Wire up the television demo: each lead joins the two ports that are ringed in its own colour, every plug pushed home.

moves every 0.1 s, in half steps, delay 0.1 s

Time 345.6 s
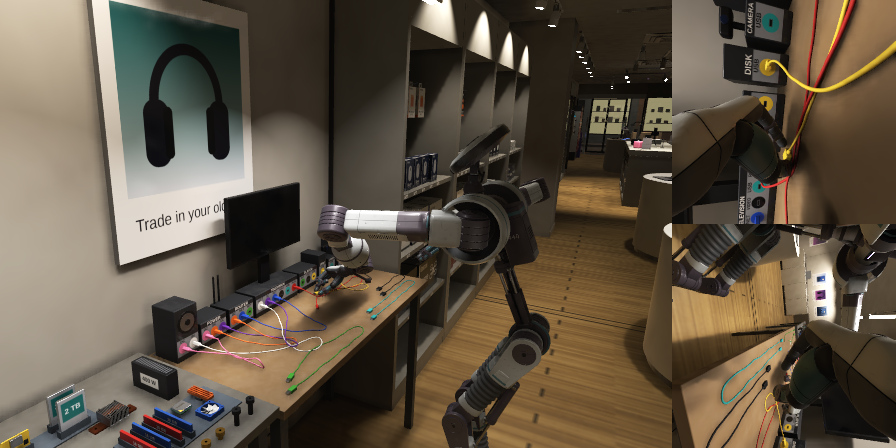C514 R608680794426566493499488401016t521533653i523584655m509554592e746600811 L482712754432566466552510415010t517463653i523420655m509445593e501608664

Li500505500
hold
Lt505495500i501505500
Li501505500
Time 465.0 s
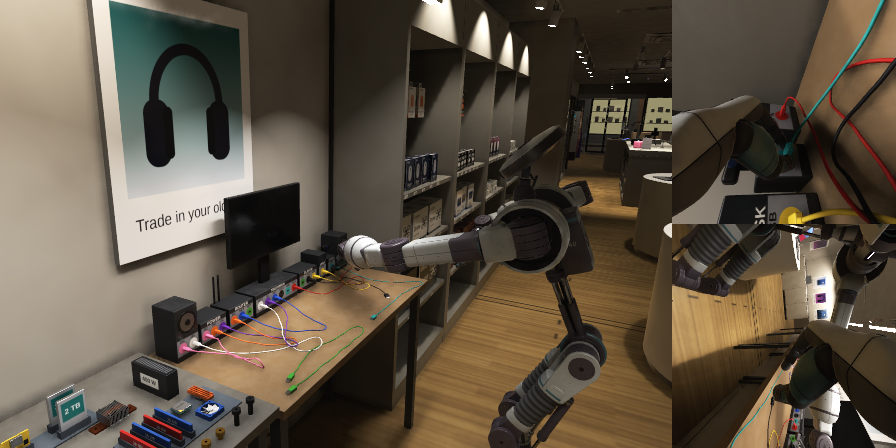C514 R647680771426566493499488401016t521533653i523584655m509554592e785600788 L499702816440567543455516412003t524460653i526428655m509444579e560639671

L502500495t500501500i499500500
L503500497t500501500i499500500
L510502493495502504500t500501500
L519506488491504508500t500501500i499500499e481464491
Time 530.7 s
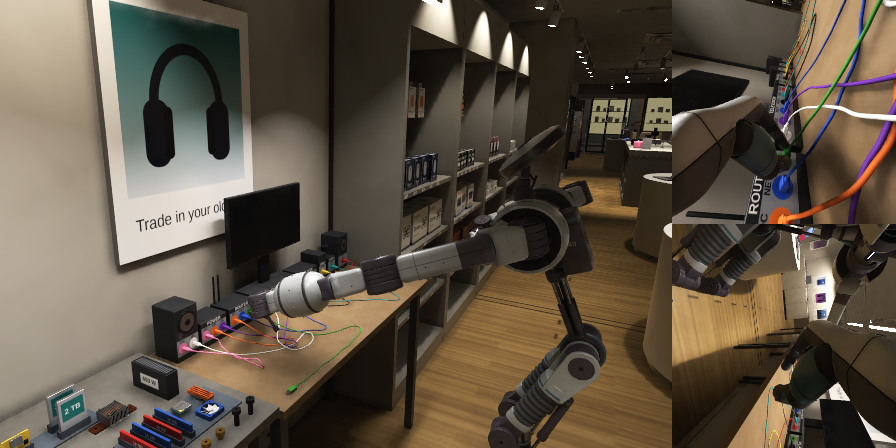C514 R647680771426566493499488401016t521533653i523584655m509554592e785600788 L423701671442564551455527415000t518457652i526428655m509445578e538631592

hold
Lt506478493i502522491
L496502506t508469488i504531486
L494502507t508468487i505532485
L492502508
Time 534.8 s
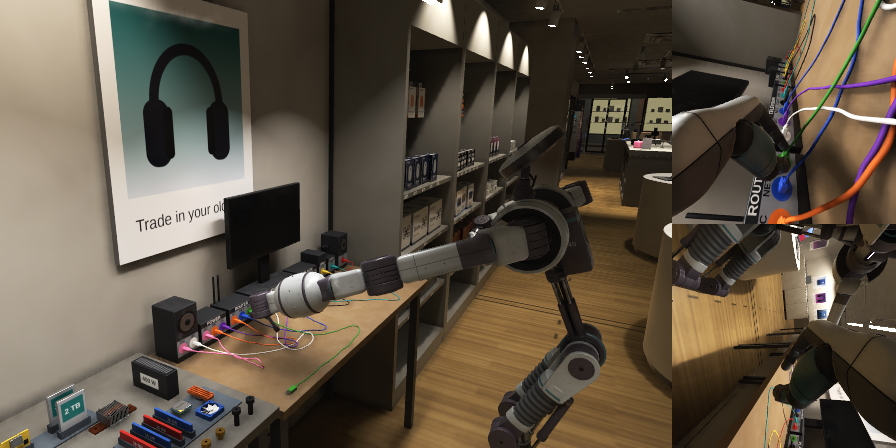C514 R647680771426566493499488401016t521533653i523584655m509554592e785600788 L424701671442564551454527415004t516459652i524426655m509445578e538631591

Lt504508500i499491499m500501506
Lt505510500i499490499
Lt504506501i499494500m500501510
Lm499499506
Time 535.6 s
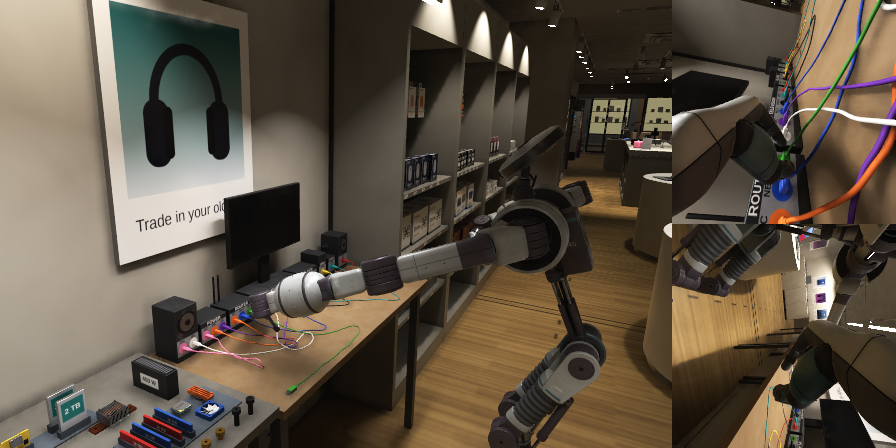C514 R646680771426566493499488401016t521533653i523584655m509554592e785600788 L424701671442564551454527415015t520467653i523416655m509446590e538631591

L514474483499494498500t503502500m500500502
L525460463499488498500m500500502
L537456440497480499500t499500500
L545462424496474500500t498499500
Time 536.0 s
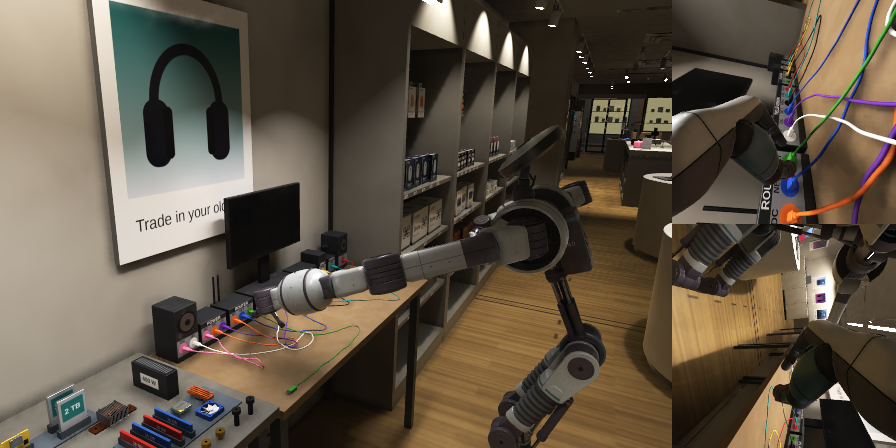C514 R646681771426566492499488401016t521533653i523584655m509554592e785600788 L427696666439565546461526412017t523468653i523416655m509446592e539625578

L551468411497466497500
L551478402496460495500
L551484397494458496500
L550486398496458495500
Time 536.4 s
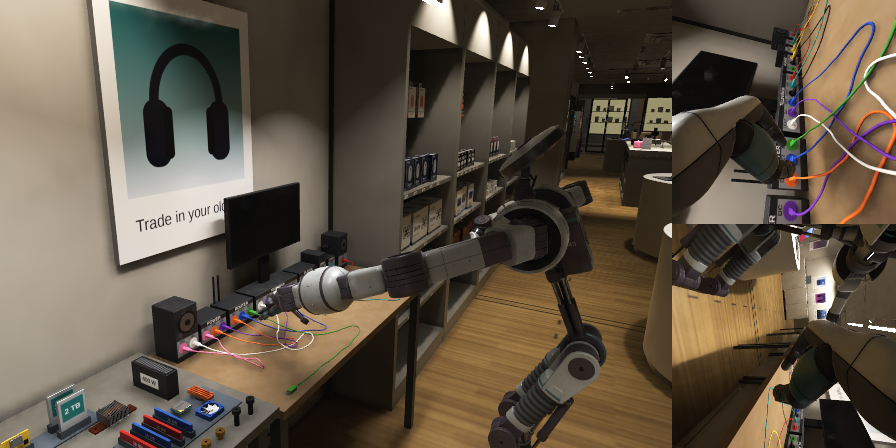C514 R646680771426566492499488401016t521533653i523584655m509554592e785600788 L438691645431567526487523404016t521468654i523416655m509445593e549614548

L549492396495458493500
L546496395495456493500
L543498394495454493500e555462435
L543502394496454491500e559494435
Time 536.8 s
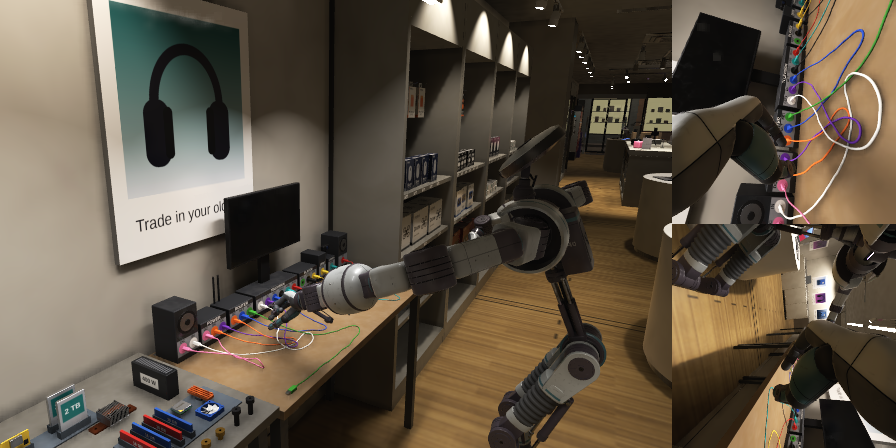C514 R646680771426566492499488401016t521533653i523584655m509554592e785600788 L450689619430571497524520405016t521468654i523416655m509445593e565603525

L541504393496454491500e564512435
L541506393496454491500
L539502394497454493500
L539502394497454493500
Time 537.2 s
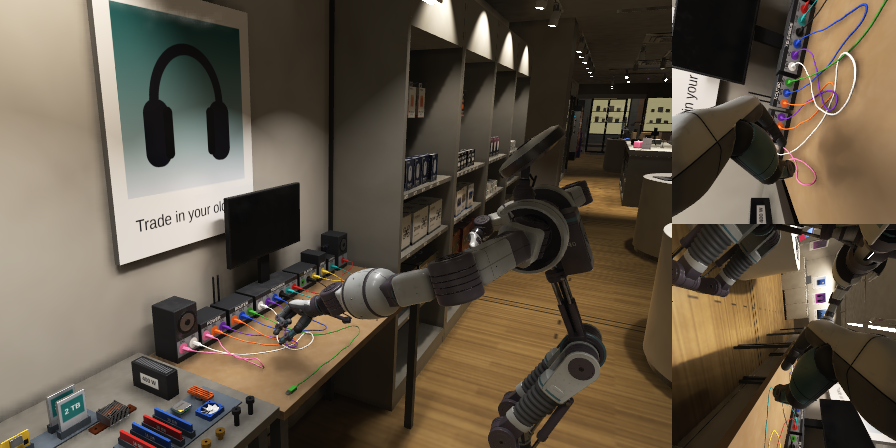C514 R646680771426566493499488401016t521533653i523584655m509554592e785600788 L458690598438575476552516416016t521468654i523416655m509445593e575605515

L540504391497454493500
L537504395499456492500
L532508408499460494500
L525510422500466496500
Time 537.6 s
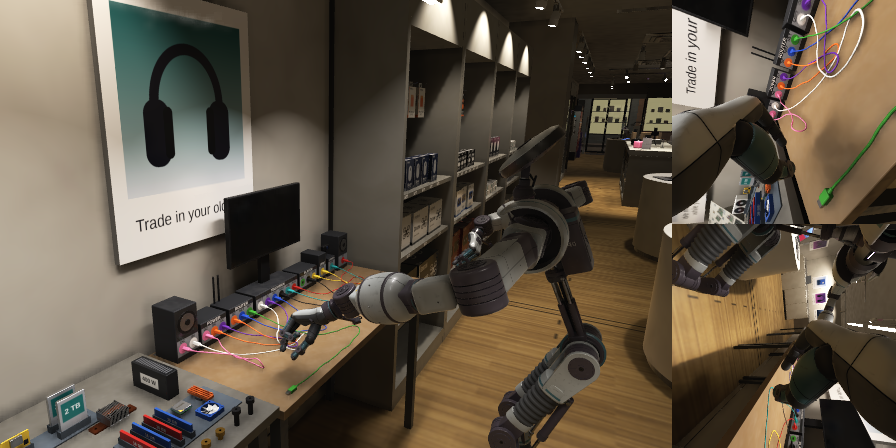C514 R647680771426566493499488401016t521533653i523584655m509554592e785600788 L468692574454578458577511437016t521468654i523416655m509445593e586607507

L518512442500474496500
L510514458498480496500
L504510479
hold
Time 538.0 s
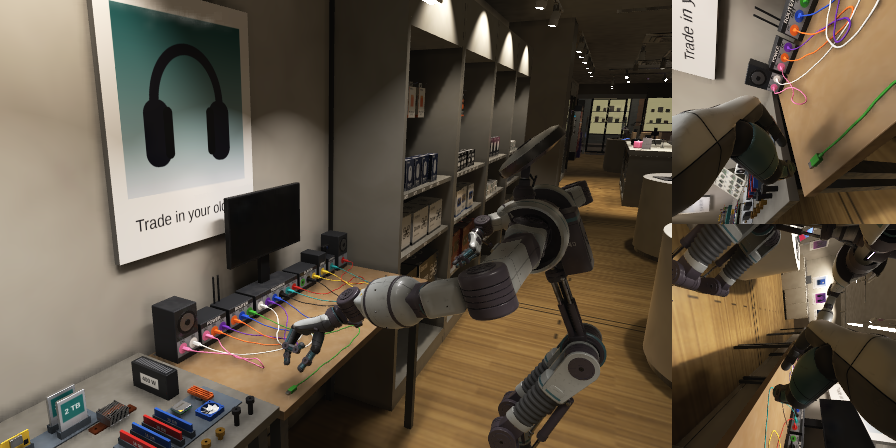C514 R646680771426566493499488401016t521533653i523584655m509554592e785600788 L473694562464579450587509452016t521467654i523416655m509445593e591608504

hold
L499500503t500499500i500501500
L499514503493500505500
L499528503487500510500
L500544504483500512500
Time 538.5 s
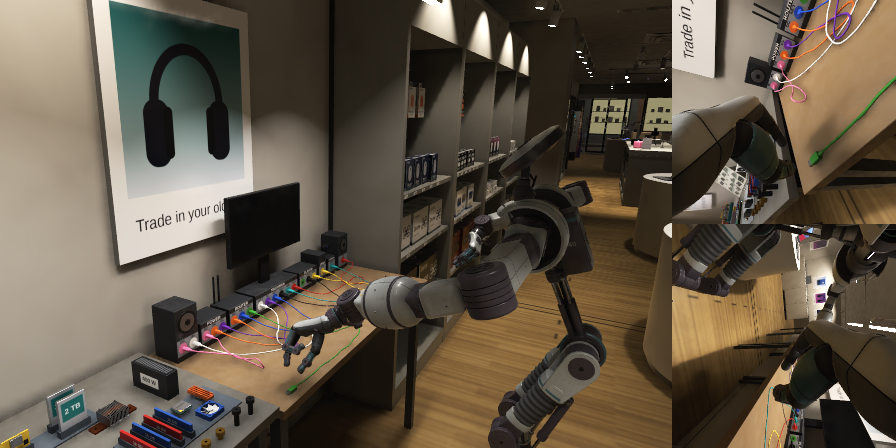C514 R647680771426566493499488401016t521533653i523584655m509554592e785600788 L473695562463577448587509452015t521467654i523417655m509445593e590608504

L500550504483500512500
L500552504486500508500
L499546503
L501538502
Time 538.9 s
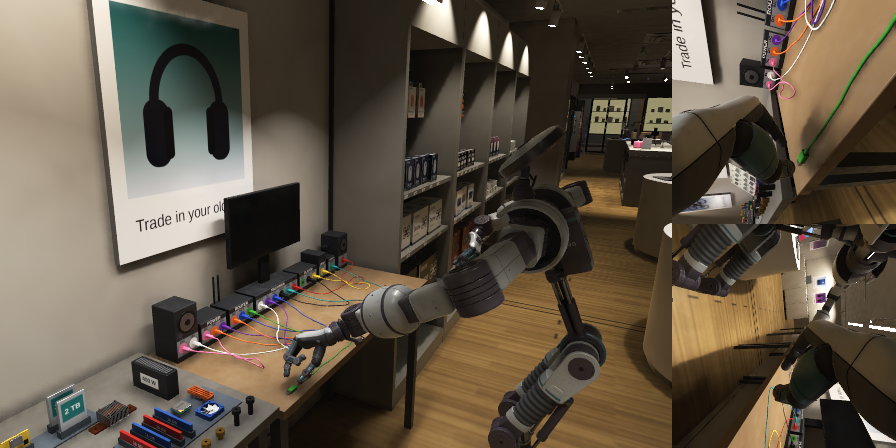C514 R646680771426567493499488401016t521533653i523584655m509554592e785600788 L473705562457568440586510450015t521467654i523417655m509445593e583609509

L502532499
L500524500
L500518500
L500512500
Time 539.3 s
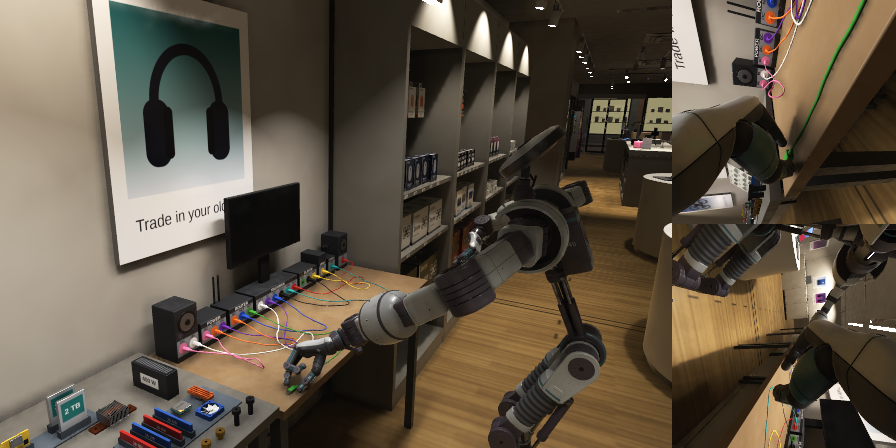C514 R647680771426566493499488401016t521533653i523584655m509554592e785600788 L473712563457567439586510450014t519466653i523417655m509445593e579610512

Lt504501500
Lt506501500
Lt507501500
Lt506499501i500503500
Lt505496501i501506500
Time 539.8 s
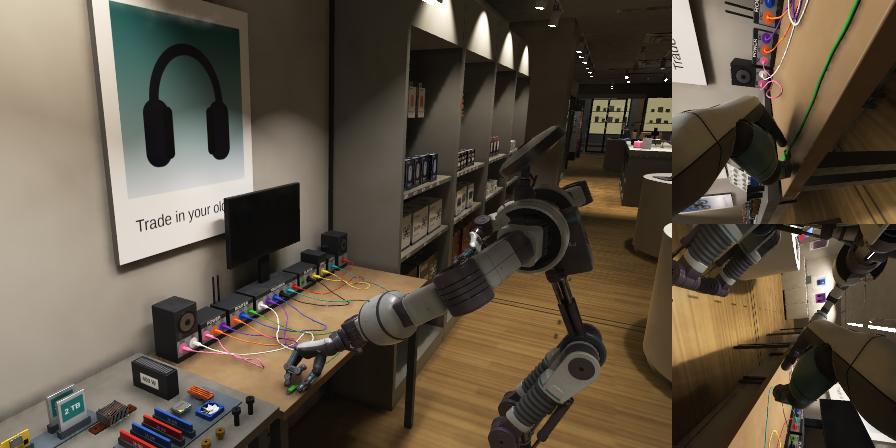C514 R647681771426566493499488401016t521533653i523584655m509554592e785600788 L473712563457567439586510450014t517466652i523417655m509445593e579610512

hold
Lt505495500i501506500
Lt505494500i501506500
L497506497501502502500t505494500i501506500
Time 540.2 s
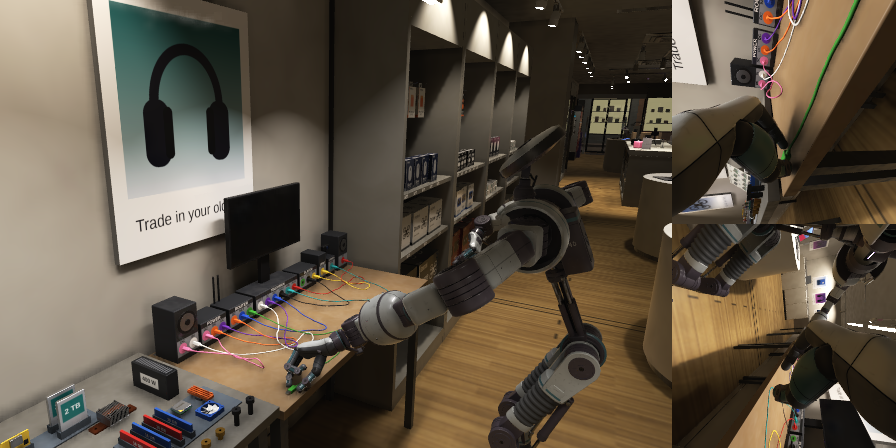C514 R647681771426566492499488401016t521533653i523584655m509554592e785600788 L473712563458567439586510450010t517464653i524423655m509445593e579610512

Lt505494500i501506500
Lt504494500i501507500
Lt504498500i500503499
Lt504492498i501509497m500500498
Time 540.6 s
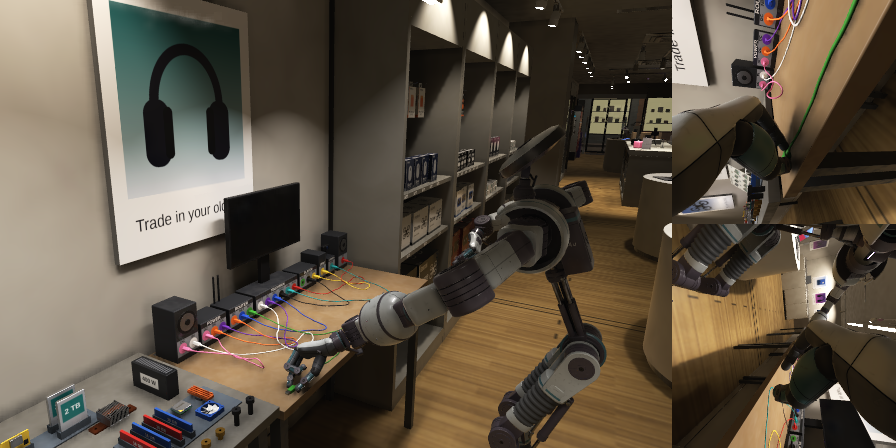C514 R647680771426566493499488401016t521533653i523584655m509554592e785600788 L473712563456566439586510450004t518460653i524427656m509445593e579610512

Lt505486496i503514494m500501496
Lt505482494i503518493
Lt505483495m500500496
Li503518494m500500496
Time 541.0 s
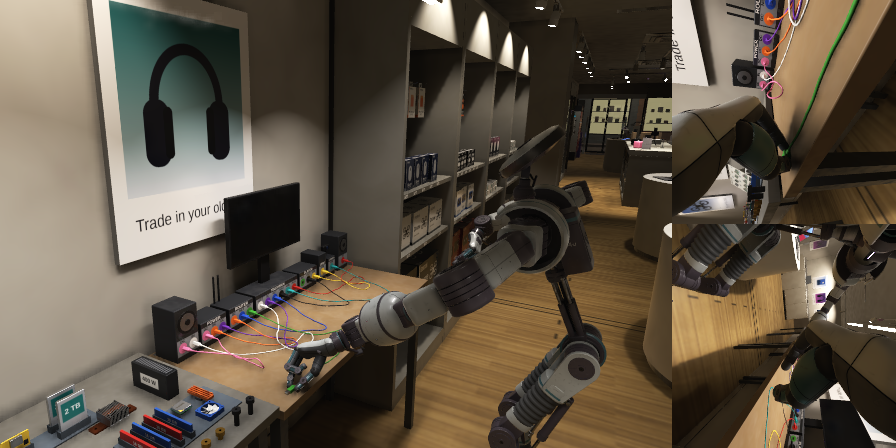C514 R647680771426566493499488401016t521533653i523584655m509554592e785600788 L472712563456566439586511450001t518458653i524428655m509446589e579610512

Lm500500496
Lm500500496
hold
L500502500m500500496
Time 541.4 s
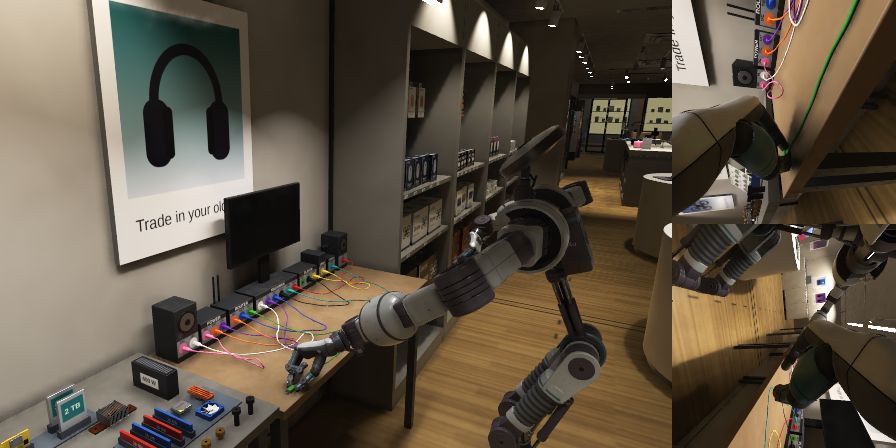C514 R647680771426566493499488401016t521533653i523584655m509554592e785600788 L472712563456566439586511450001t518458653i524428655m509446584e579610512

L500484504
L503462516499504498500m500500496
L505446546500512500500t504486496i502516495m500499497
L510442574500518500500t503491498i501511497
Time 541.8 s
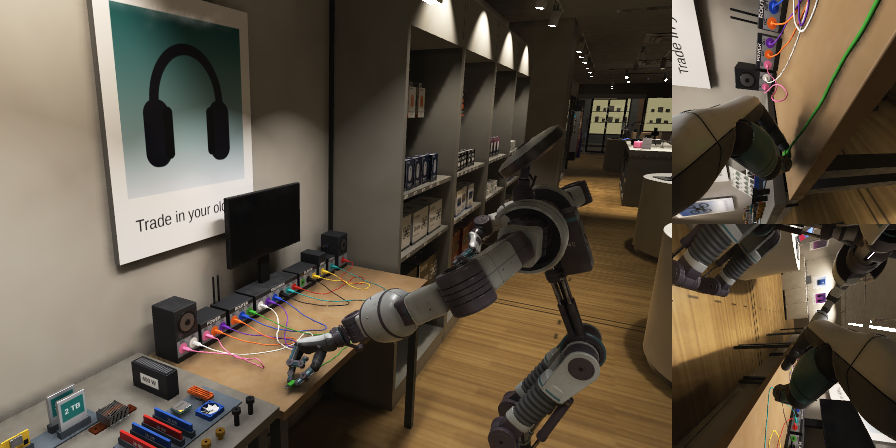C514 R646680771426566493499488401016t521533653i523584655m509554592e785600788 L473706567454567441584511446001t518459653i525429655m509445580e581609510

L512450597500524500500t503492498i501509497m500499498
L509462612500526500500m500499499
L510474618498528501500t503491498i502510497
L510478618498530501500i502508497
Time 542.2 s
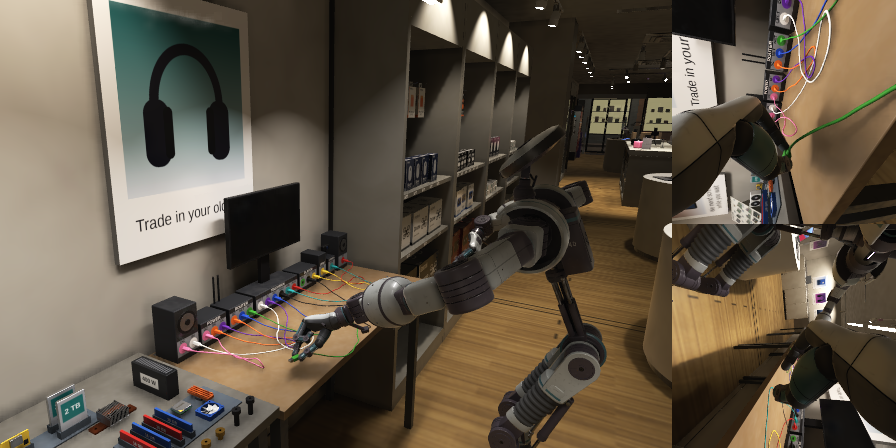C514 R646680771426566493499488401016t521533653i523584655m509554592e785600788 L474697591444566450572510432003t519460653i524429655m509444578e577608514

L512484619500530500500i501509497e460492535
L512486619500530500500
L512488619500530500500
L512494619502530499500i501508498
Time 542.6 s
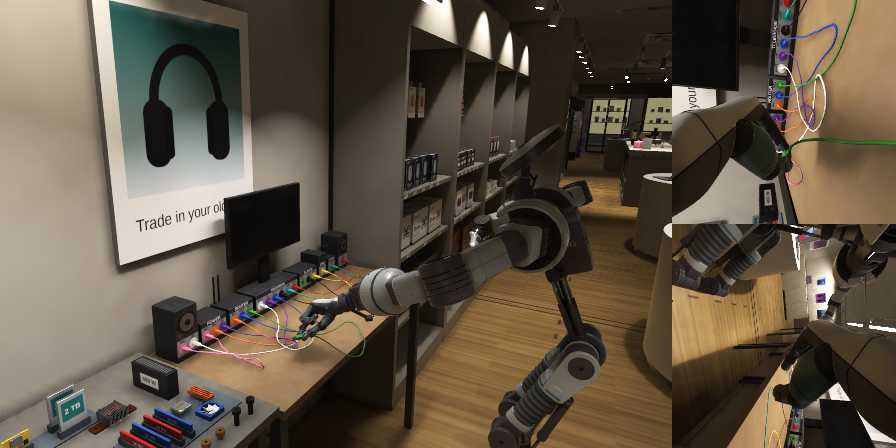C514 R647680771426566493499488401016t521533653i523584655m509554592e785600788 L476694617434566464555510417003t519460653i524429655m509444578e568608522

L510494620502530499500t502491498e454496550
L510496620500530500500t503489497i502510497e452494556
L510496620500530500500t502488497i502512496e452494560
L510498620500530500500t502490497i502511496e455496561
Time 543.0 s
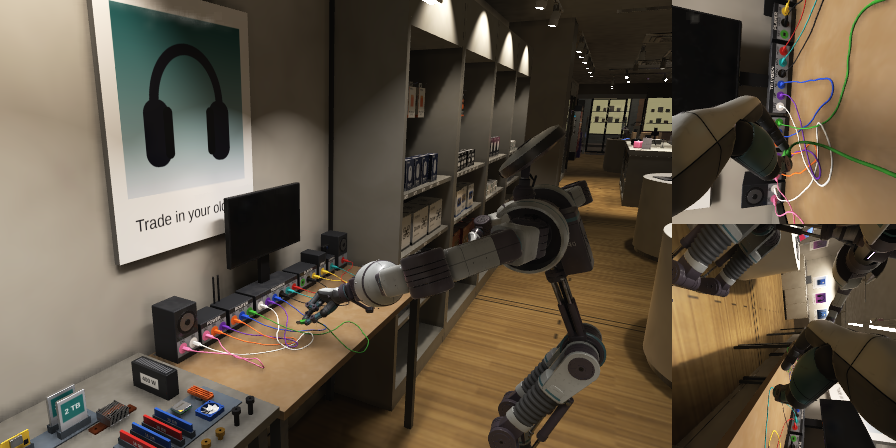C514 R646680771426567493499488401016t521533653i523584655m509554592e785600788 L477693640428566477539510408003t519459653i524429655m509444578e561607531

L510500618501530502500t502491498i501509497e456498565
L510500618503530501500t502489497i501510497e459500566
L510502618502530499500t503487497i502511497e459496570
L508500619500530500500t503486496i502513496
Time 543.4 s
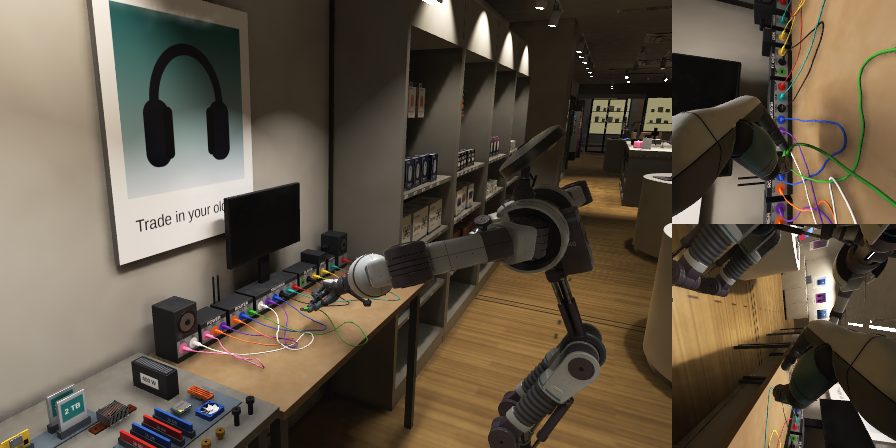C514 R646681771426567493499488401016t521533653i523584655m509554592e785600788 L479693667425566493518510402003t518460653i524429655m509444578e551606545

L506500619500530500500t503484496i502515495
L506502619500530500500t503483495i502517494
L506504619500530500500t504482495e468498586
L503506618500528500500e470498592
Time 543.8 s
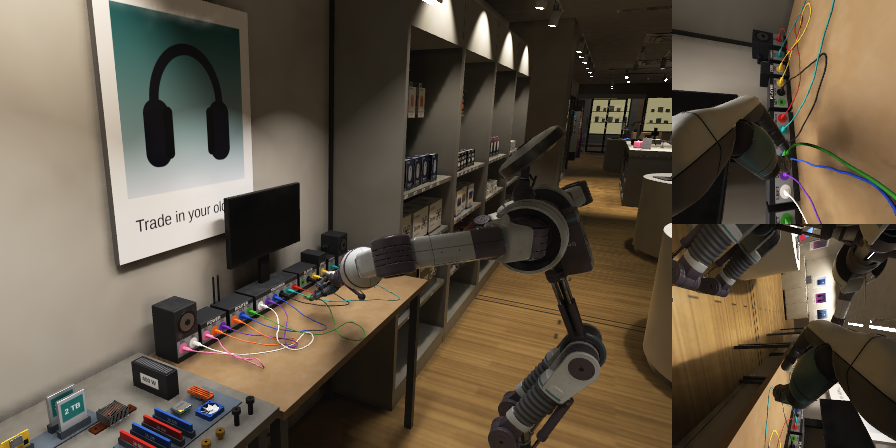C514 R646680771426567493499488401016t521533653i523584655m509554592e785600788 L480693697425566512493510401002t517459653i524429655m509444578e541606567

L502506619502528499500e473502594
L499508618502528499500e477506597
L495508620501528502500
L493510619501528502500
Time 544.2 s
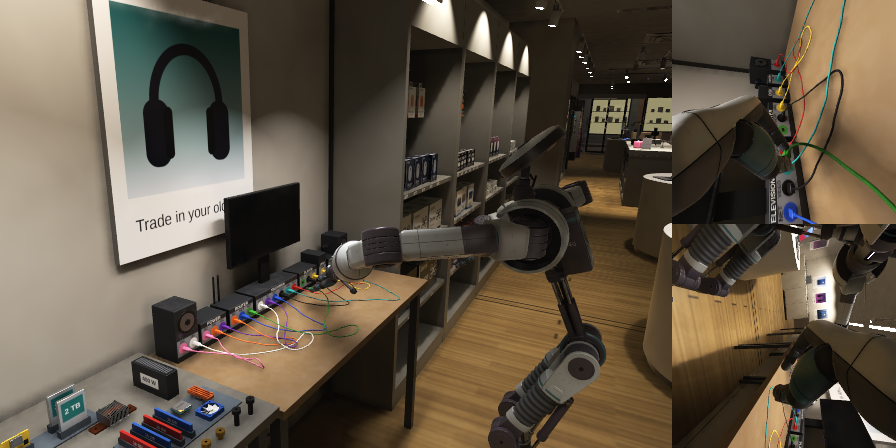C514 R646680771426567493499488401016t521533653i523584655m509554592e785600788 L479694720429565525476510404002t517459653i524429655m509444578e536606582

L490514613500526500500
L484516605500524500500
L479520588502518499500
L477522569502514499500
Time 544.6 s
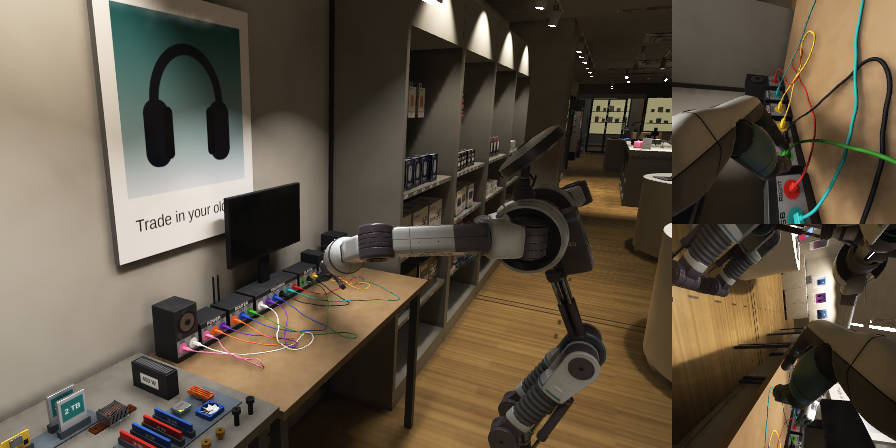C514 R646680771426567493499488401016t521533653i523584655m509554592e785600788 L477697744434565538458510410002t517459653i524429655m509444578e534609605

L474518546
L478514529501504502500
L486508513t504485496i502515495
L496504502500500500500t504487496i502513495
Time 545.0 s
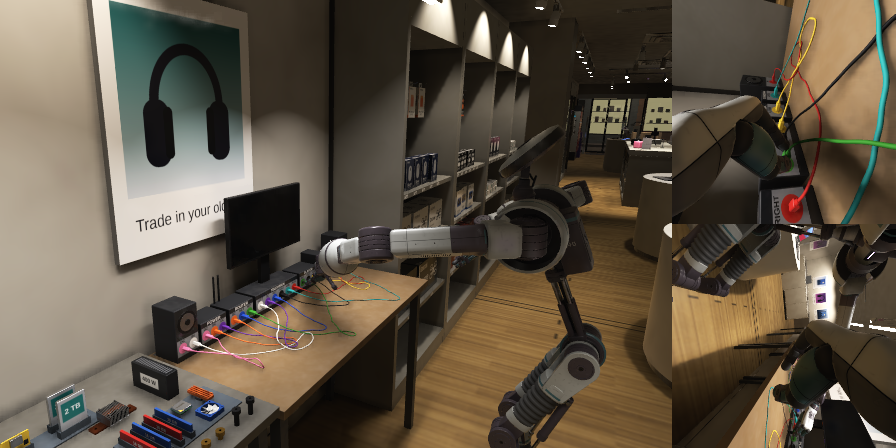C514 R646680771426567493499488401016t521533653i523584655m509554592e785600788 L472701754437565542453510412002t517459653i524429655m509444578e535615618

Lt504492498i502508497
hold
Lt503491498i501508498
hold
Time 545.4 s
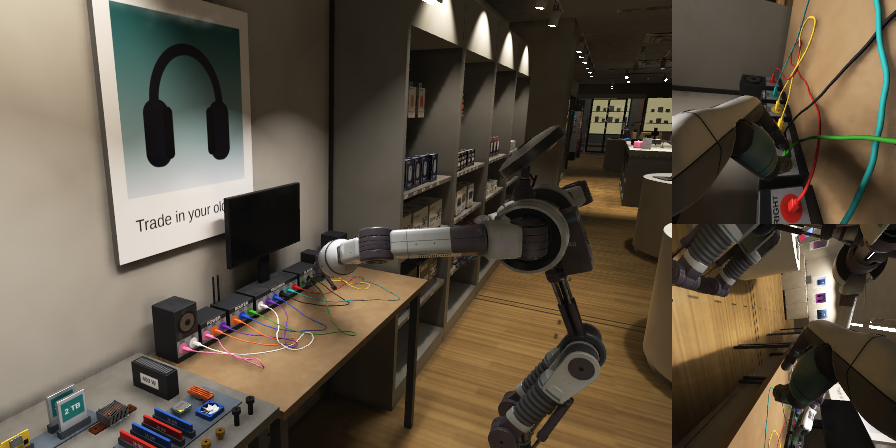C514 R646680771426566493499488401016t521533653i523584655m509554592e785600788 L472701754437565542453511412003t519459653i525429655m509444578e535615619

Li501509497
L501500502504500498500t502490498i501510497
L499502503507500495500i502510497
L498502501510498493500t503488497i502511497
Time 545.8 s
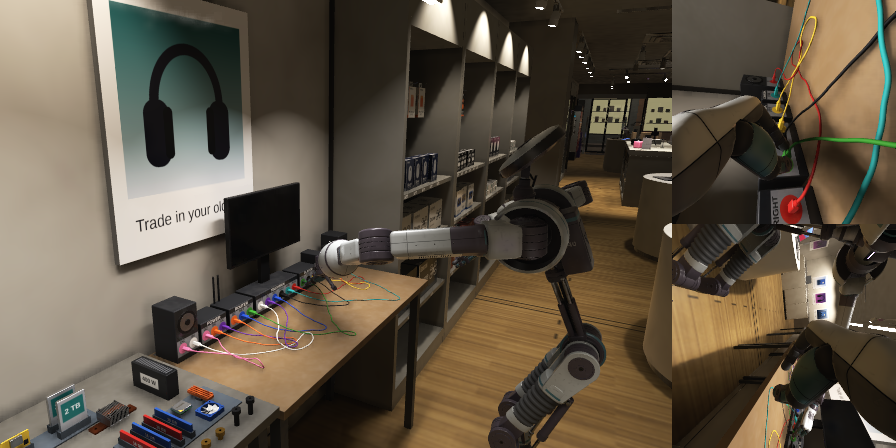C514 R647680771426566493499488401016t521533653i523584655m509554592e785600788 L472701754438565543453513412003t518460653i524429655m509444578e536617618

L496500502511498495500t503489497i502510497
L497504499511500495500i501511497
L498502501508500494500i501510497
L496502502
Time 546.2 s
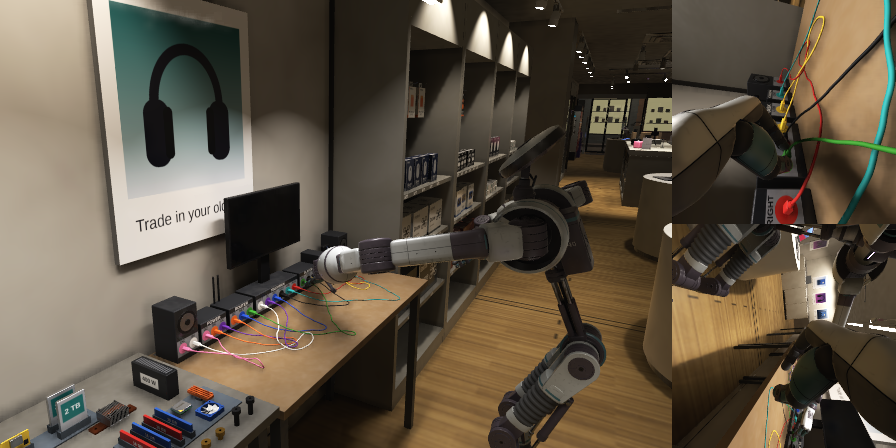C514 R646680771426567493499488401016t521533653i523584655m509554592e785600788 L472702754440565547455521413003t519459653i524429656m509444578e536623616

L496498502504500498500t502490497
L496500502t502489497i502511496
L497502503t502487496i502513495
L495500504t502488497i501511496
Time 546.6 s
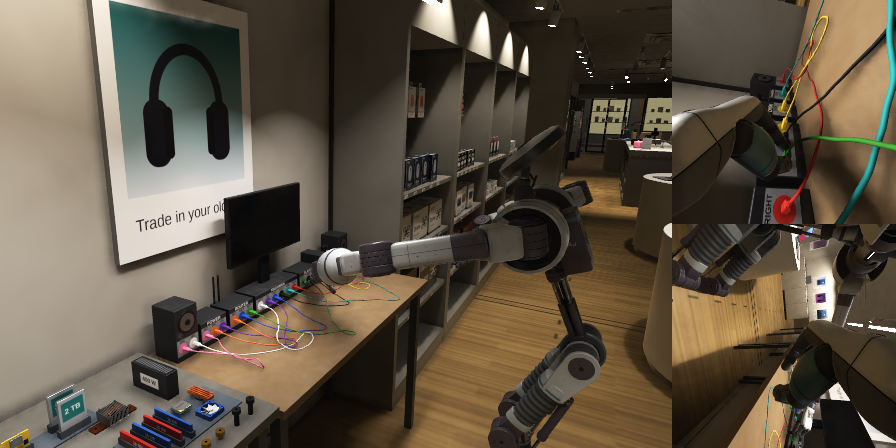C514 R647680771426566493499488401016t521533653i523584655m509554592e785600788 L471702755441564548455523414003t518459653i525429655m509444578e537626615

L494500502t502486496i501513496
Lt503484496i502515495
L494500507t503483495i503517494
L493502505t503481494i503519493
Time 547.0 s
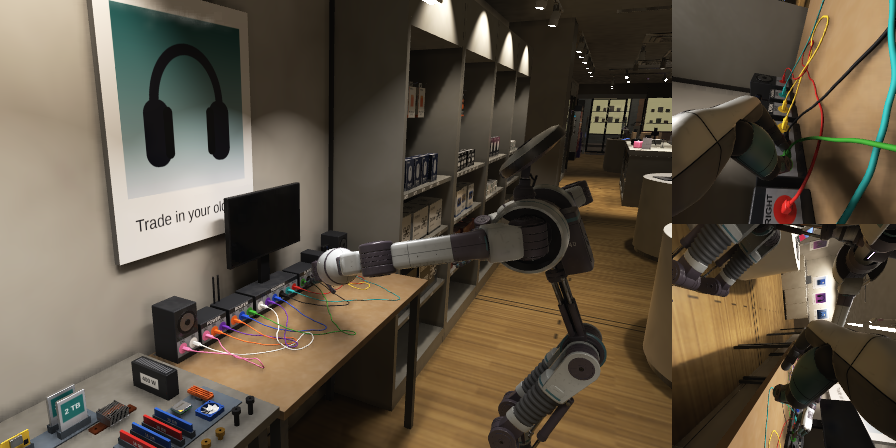C514 R647680771426566493499488401016t521533653i523584655m509554592e785600788 L471702755441564548455523414002t518459653i524429655m509444578e537626616

L498502501t503478493i503520492
hold
Lt504479493
L498500501
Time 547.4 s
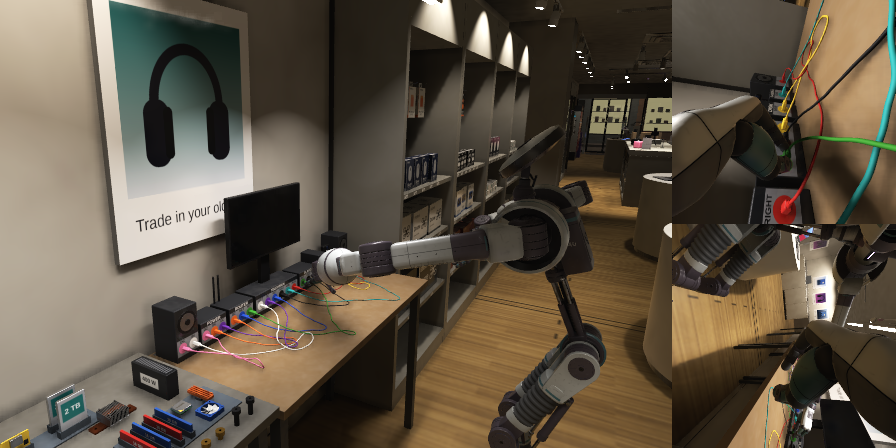C514 R646680771426566493499488401016t521533653i523584655m509554592e785600788 L471702755441564548455523414002t518459653i524430655m509444578e537626615

hold
hold
hold
L502502504496500502500
L502504504493500503500
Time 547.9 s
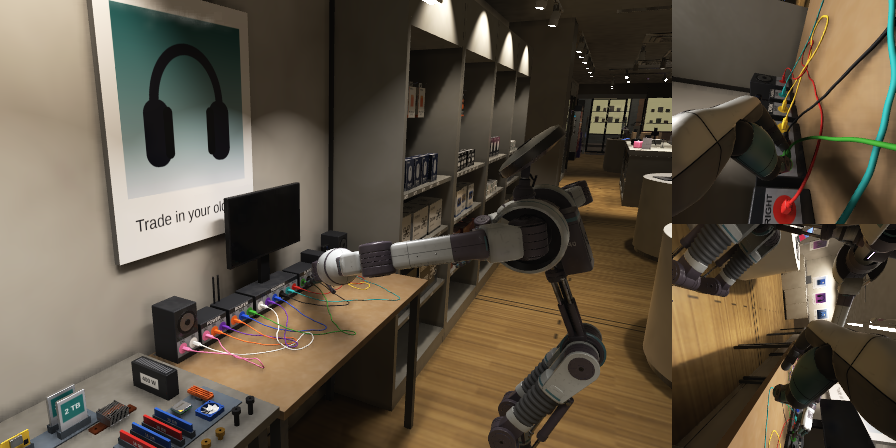C514 R646680771426566493499488401016t521533653i523584655m509554592e785600788 L471702755440564548455523414002t518459653i524430655m509444578e537626615

L502502506492500506500
L501502506492500506500
L497504503493500503500
L493500503494500502500
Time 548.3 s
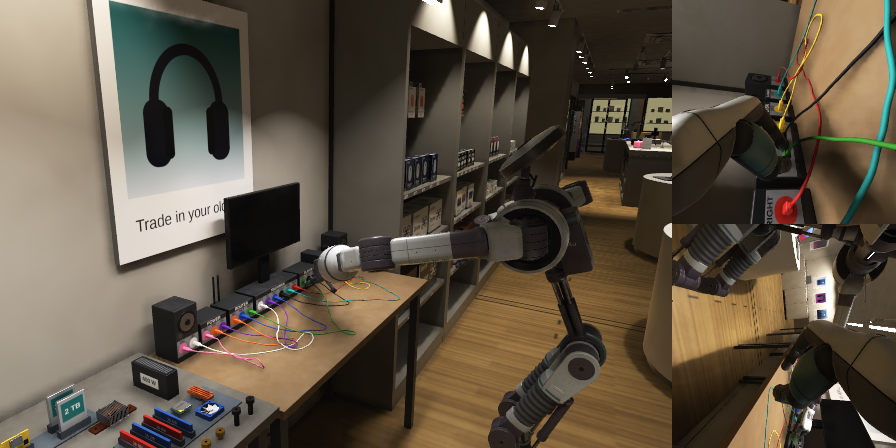C514 R646680771426566493499488401016t521533653i523584655m509554592e785600788 L471702755438565544455516412002t518459653i524430655m509444578e536620618

L493502503500502500500
L491502504505500496500
L489504505503500497500
L489502505500500500500
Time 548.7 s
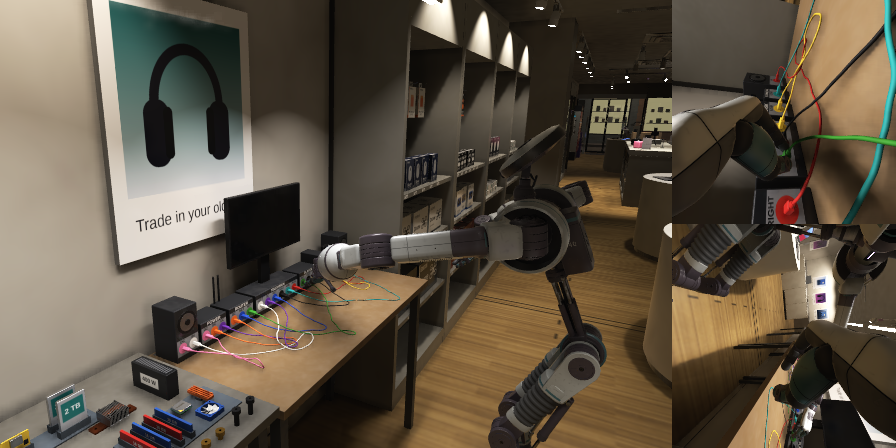C514 R647680771426566493499488401016t521533653i523584655m509554592e785600788 L471702755439565545455517412002t518459653i524430655m509444578e536621619

L498502501500500500500
L503504501500500500500
hold
hold
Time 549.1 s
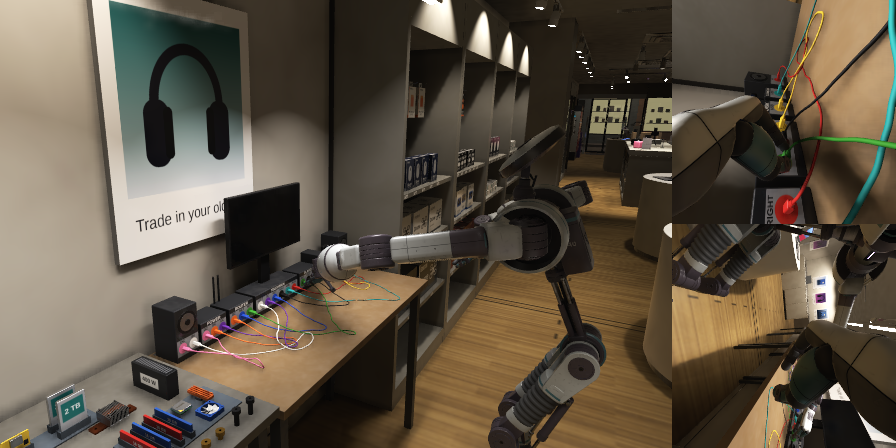C514 R646680771426566493499488401016t521533653i523584655m509554592e785600788 L470702755439565544455517412002t518459653i524430655m509444578e536621619

hold
hold
Lt504478493i504521492
Lt506468488i506530486m500500501
L496500502504500498500t506467487i506531485
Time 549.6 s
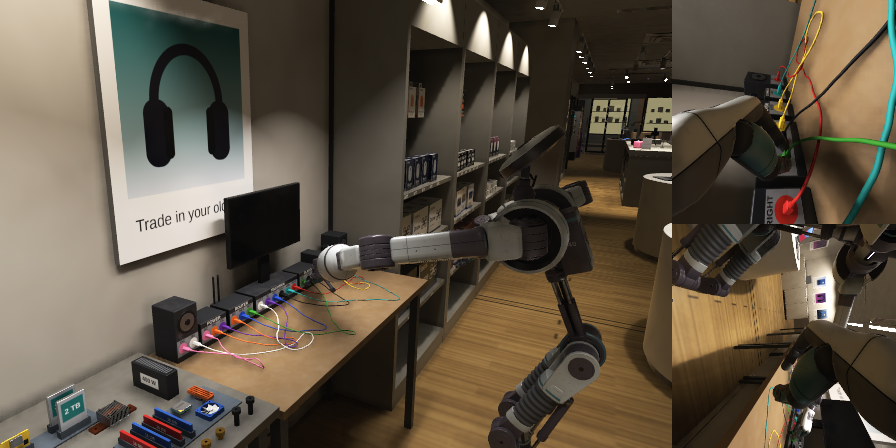C514 R646680771426566493499488401016t521533653i523584655m509554592e785600788 L470702755439565544455517412002t518459653i525430655m509444578e536621619

L492500501506500498500
L489500500506502498500
L488500503506502498500
L487502506
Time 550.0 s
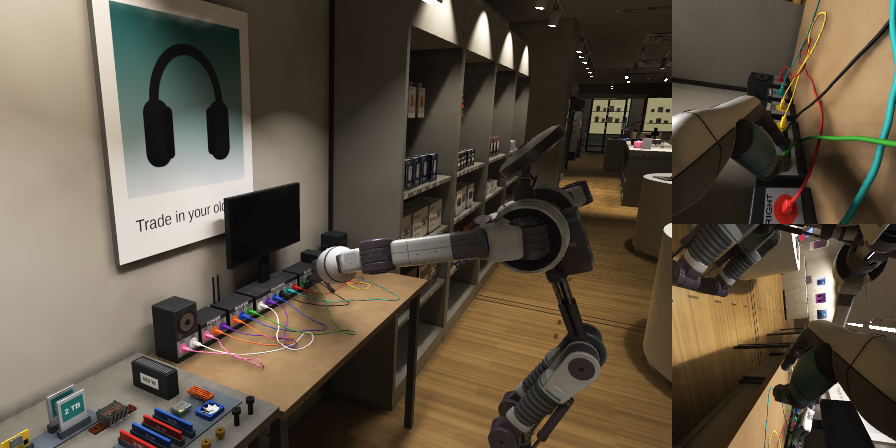C514 R647680771426566493499488401016t521533653i523584655m509554592e785600788 L470702755440565547455521413001t517458653i525430655m509444579e537624618

L485500506
L483500507
L482502508
L477502508t507468487i505531485m500500499
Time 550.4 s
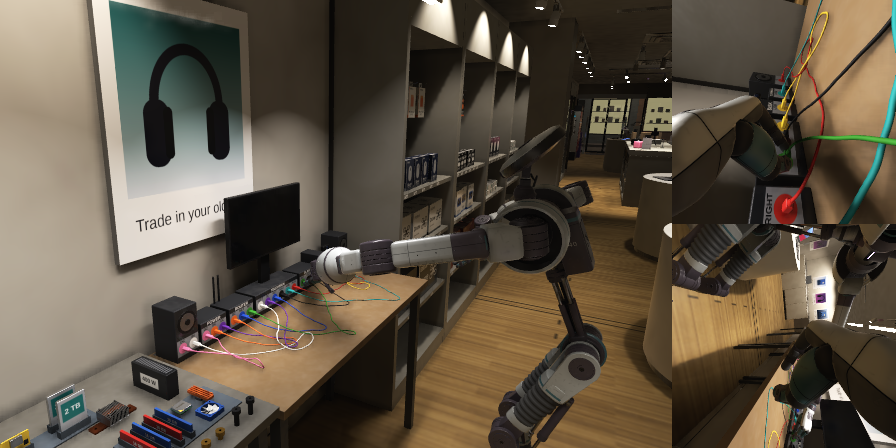C514 R647680771426566493499488401016t521533653i523584655m509554592e785600788 L470702755441565548455522414001t518458653i525430655m509444579e537625618

L475502508
L475502509
L477504508
L476502506
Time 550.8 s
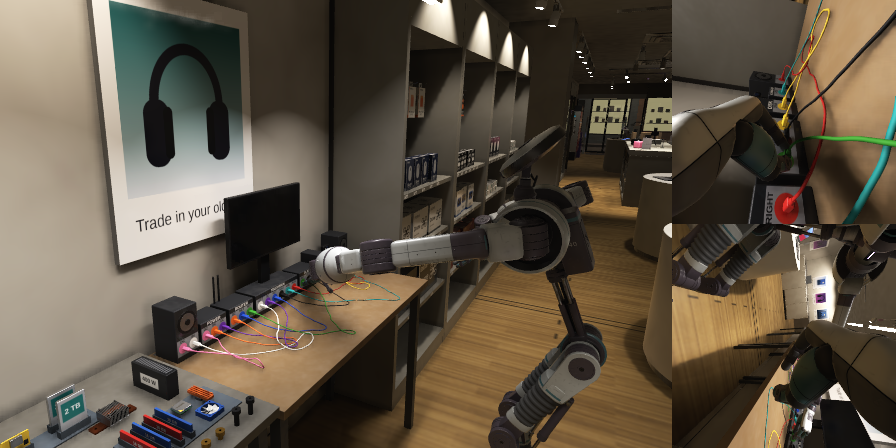C514 R647680771426566493499488401016t521533653i523584655m509554592e785600788 L468702756441565548454522414001t519458652i526430655m509444578e537625619

L479502507
L485504505
L488504503
L490502502
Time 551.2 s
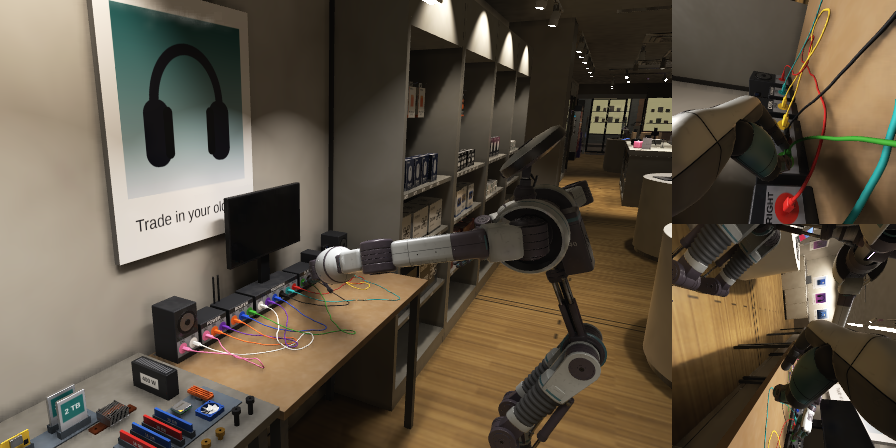C514 R647680771426566493499488401016t521533653i523584655m509554592e785600788 L469702756441565548455522414001t519458652i526430655m509444578e537625619

hold
hold
L498502501500500500500
hold
hold
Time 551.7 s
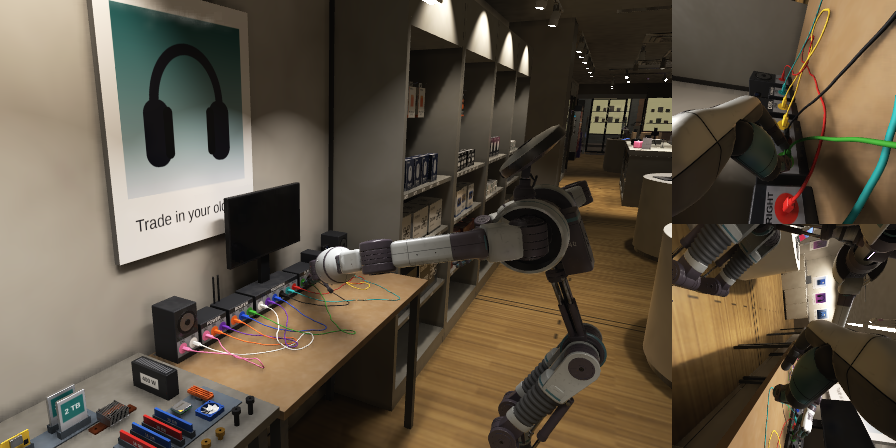C514 R647680771426566493499488401016t521533653i523584655m509554592e785600788 L469702756440565548455522414001t518458652i526430655m509444578e537625619

hold
L500500500
hold
hold
hold
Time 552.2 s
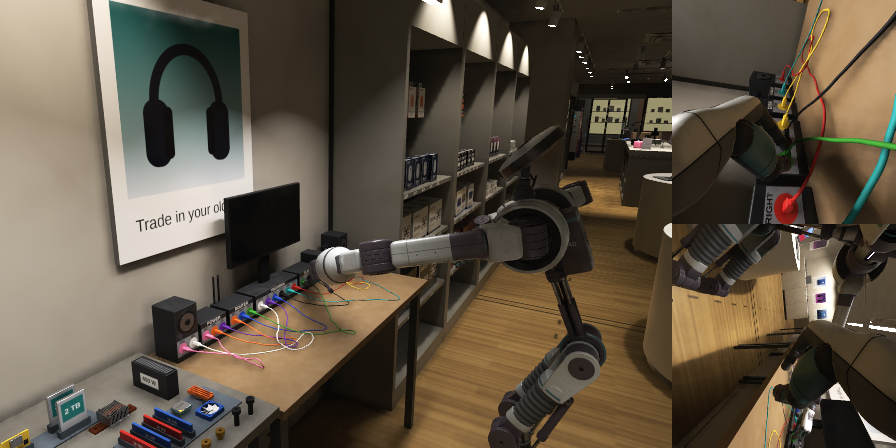C514 R646680771426566493499488401016t521533653i523584655m509554592e785600788 L469702756440565548455522414001t518458652i526430655m509444578e537625618

Lt507471490i504529487
L496500502t503487496i501514495
L490502502t500501500i500499500
L488502503498500501500
hold
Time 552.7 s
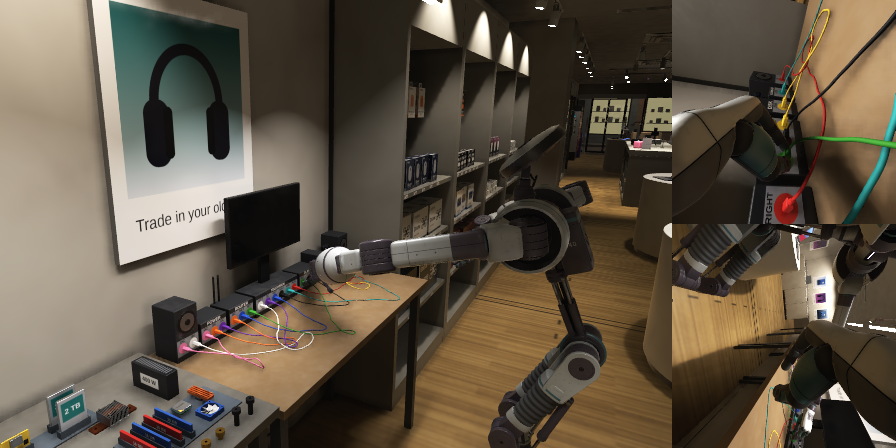C514 R647680771426566493499488401016t521533653i523584655m509554592e785600788 L468702756440565547455522414004t518460652i525427655m509444578e537625619

Lt500501500i500500499
Lt500502500i500499500
Lt500506500i499494499m500501502
Lt502509500i498489499m500501507
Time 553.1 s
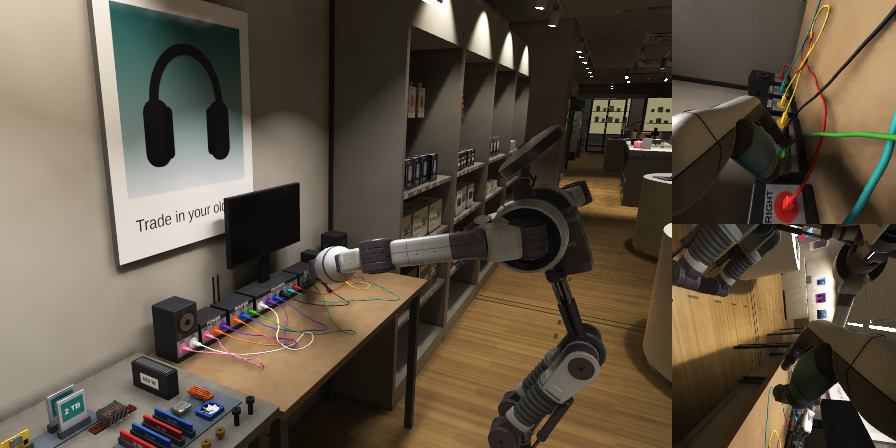C514 R646681771426567493499488401016t521533653i523584655m509554592e785600788 L467702756440565547455521413006t518461652i525426655m509444578e537625620

Lt503507501i497488499m500499508
Lt503503501i498494500m500500507
Lm500500507
Lt501499500m500500503
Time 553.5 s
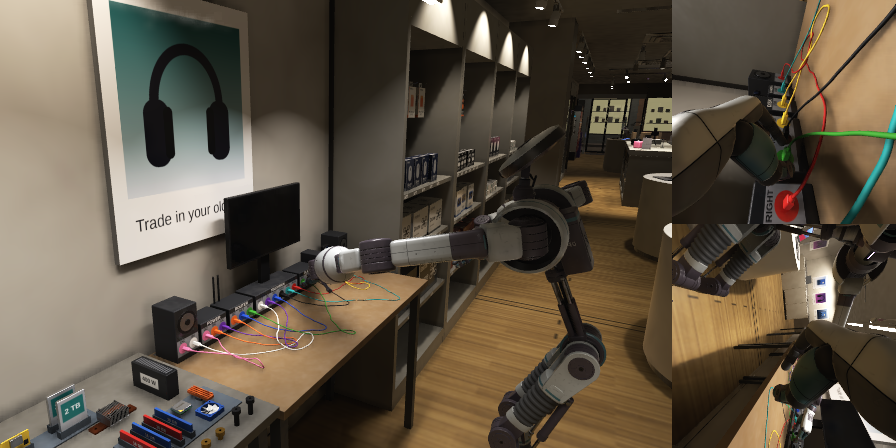C514 R646680771426566493499488401016t521533653i523584655m509554592e785600788 L467702756440565547455521413018t520468653i523415654m509445587e537625620

Li500502500m500500503
L500498500m500500502
L501488487
L502472469m500500502
L498462440m500500502
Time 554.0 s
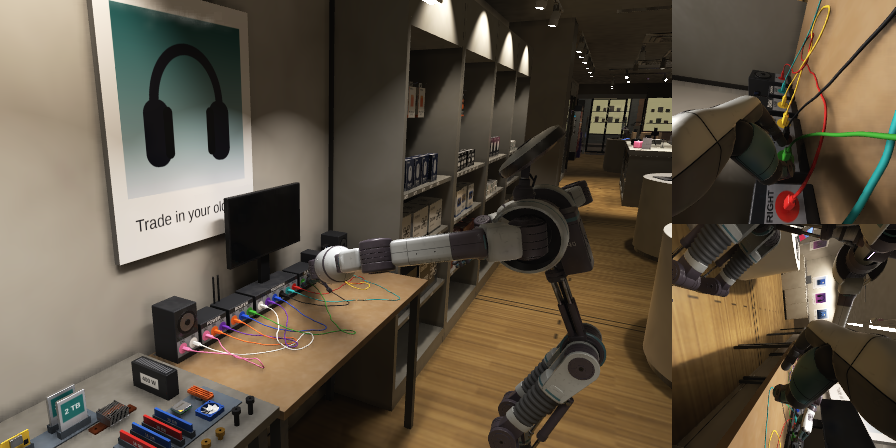C514 R646681771426566493499488401016t521533653i523584655m509554592e785600788 L467700754440565547455521413016t521467653i523417655m509445591e536622616

L491460414498500501500
L483464396
L478466390498502501500
L476474384496502500500
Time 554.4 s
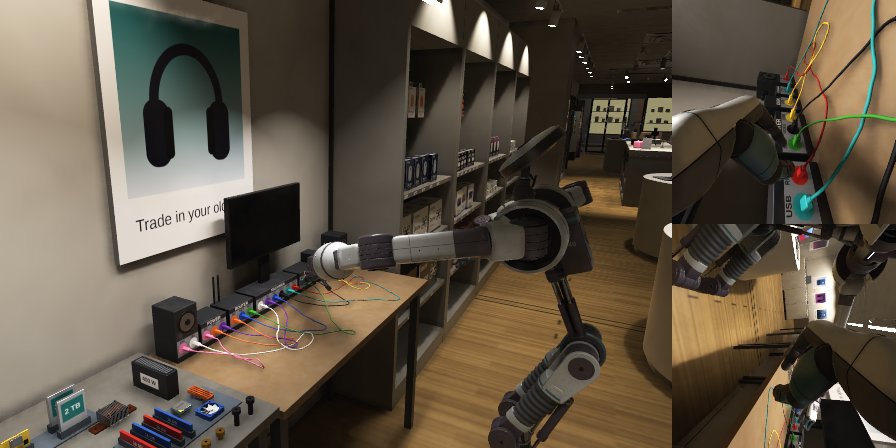C514 R646680771426566493499488401016t521533653i523584655m509554592e785600788 L465692736439565546455520413016t521467653i523417655m509445593e535614597

L474474385496502500500
L474476385496502502500
L473478383
L471478382496500500500
